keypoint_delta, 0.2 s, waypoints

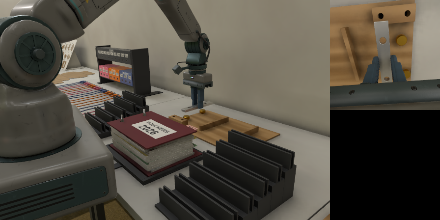R 111 292 943, 1 100 1, -58 0 81, 21. Base. Camera 364, -1 31 95, 100 5 0

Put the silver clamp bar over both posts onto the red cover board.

R476463483488499515512499482 B500500500
